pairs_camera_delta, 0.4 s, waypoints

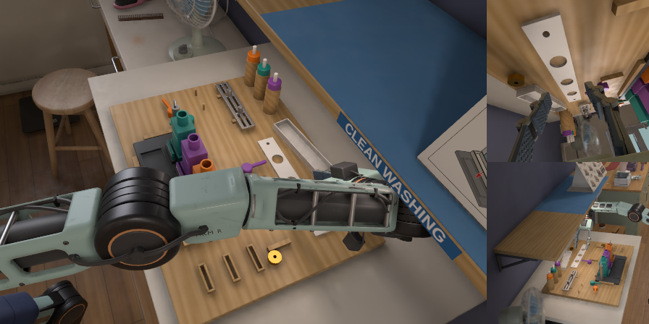R 130 41 747, -34 -8 94, -91 28 -31, 64. Base. Camera 671, 8 -62 -78

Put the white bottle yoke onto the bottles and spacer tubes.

position x=-16 y=-3 z=+41 rotation rx=+0.0 ry=+0.0 rz=-0.1 | base forward=+0 left=+0 turn_left=+0.0
